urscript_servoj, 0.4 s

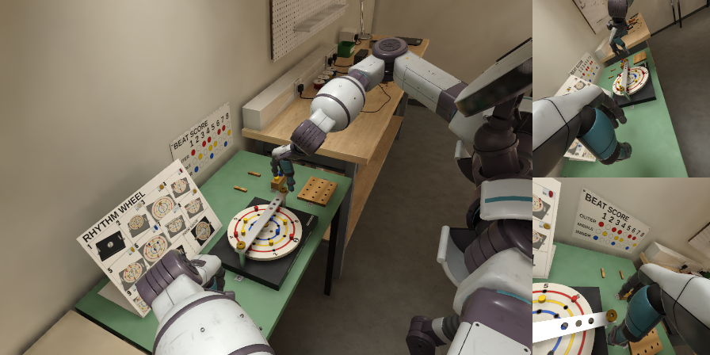R joints 130 42 -112 122 58 -91 118, 674 -154 176, 0 -1 -100, 81 -59 1, 56, tips 21 10 156, 29 108 157, 7 66 134. L joints 132 82 -108 110 117 -58 -46, 605 388 214, 1 0 -100, -40 92 -1, 40, tips 22 -28 153, 34 -88 155, 9 -89 154. Torso joints 446. Base. Camera 246 748 923, 39 -70 -60, -89 -46 -4
servoj([2.2621, 0.7323, -1.9520, 2.1209, 1.0134, -1.5898, 2.0527]) # right
rq_move(134) # right
set_thumb([0.021, 0.010, 0.156]) # right
set_index([0.029, 0.108, 0.157]) # right
set_middle([0.007, 0.066, 0.134]) # right
servoj([2.3054, 1.4288, -1.8936, 1.9282, 2.0382, -1.0105, -0.8102]) # left
rq_move(168) # left
set_thumb([0.022, -0.028, 0.153]) # left
set_index([0.034, -0.088, 0.155]) # left
set_middle([0.009, -0.089, 0.154]) # left
set_torso([0.446])
set_base([0.000, 0.000, 0.0000])

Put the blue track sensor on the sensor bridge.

rq_move(73) # right
set_thumb([0.022, -0.014, 0.152]) # right
set_index([0.022, 0.129, 0.152]) # right
set_middle([0.008, 0.053, 0.095]) # right
set_thumb([0.022, -0.027, 0.153]) # left
set_index([0.034, -0.089, 0.155]) # left
set_base([0.000, 0.000, -0.0004])
